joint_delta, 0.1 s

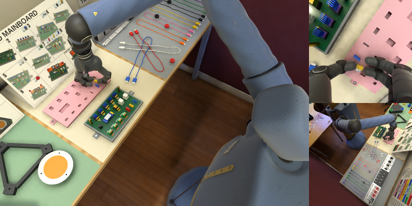R joints 124 16 -120 93 -70 33 129, 790 -29 755, -4 -1 -100, 82 57 -4, 19, tips 0 -21 158, 15 20 160, -15 20 159. Torso joints 321. Base. Camera 233 352 1618, 27 -44 -85, -83 -56 3

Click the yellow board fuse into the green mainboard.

R498499501501501499502491t500505500i500496500m500496500 B500500500
